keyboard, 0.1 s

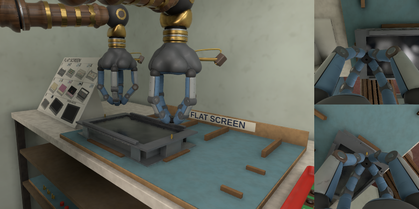R 42 131 546, 0 100 0, -80 0 -60, 19, tips 0 -20 178, 19 0 177, 0 19 177, -19 -1 178. L -135 131 771, 1 100 0, 100 -1 1, 19, tips 0 19 178, 19 1 178, 0 -19 177, -19 0 178. Camera 1026, 0 18 98, 100 -2 0

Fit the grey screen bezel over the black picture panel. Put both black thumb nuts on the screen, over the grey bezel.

R> x15 L> a10 s5 q4 x15
